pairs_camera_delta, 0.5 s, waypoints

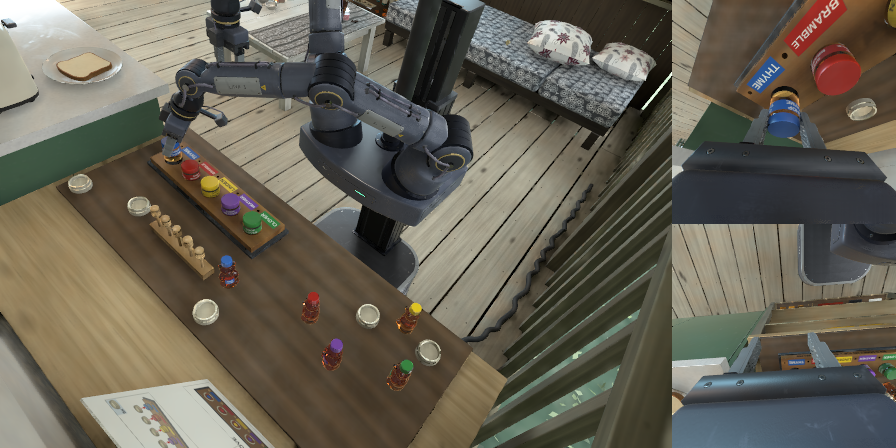R -284 -414 1069, -13 64 76, 75 56 -35, 68. L -430 -204 1037, -52 54 66, -6 75 -66, 43. Base. Camera 1577, 13 -64 -75

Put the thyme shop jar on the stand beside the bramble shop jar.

R: position x=+0 y=+0 z=+0 | L: position x=-2 y=+6 z=+6 grip=-9 | base forward=+0 left=+0 turn_left=+0.0
